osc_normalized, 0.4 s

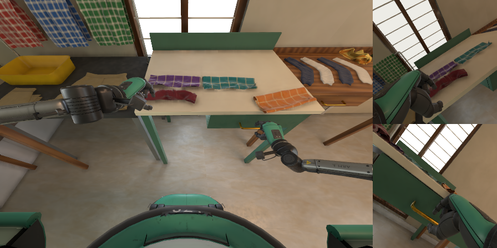R 463 -351 769, 58 0 -81, 81 1 58, 13, tips 15 27 124, 15 67 126, 7 43 74, -10 41 66, -21 39 60. L 454 128 974, 31 -23 -92, -93 14 -35, 19, tips 15 -23 124, 15 -71 125, 6 -43 74, -10 -40 66, -22 -39 60. Base. Head 0 48. Camera 128 0 1292, 58 0 -82, 0 -100 0

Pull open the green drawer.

[0.021, 0.001, -0.028, 0.000, 0.000, 0.000, 0.73, 0.000, 0.000, 0.000, 0.000, 0.000, 0.000, 0.000, 0.000, 0.000, 0.000, 0.000, 0.000, 0.000, 0.000, 0.000, 0.000, 0.000, 0.000, 0.000, 0.000, 0.000, 0.60, 0.000, 0.000, 0.000, 0.000, 0.000, 0.000, 0.000, 0.000, 0.000, 0.000, 0.000, 0.000, 0.000, 0.000, 0.000, 0.000, 0.000, 0.000, 0.000, 0.000]
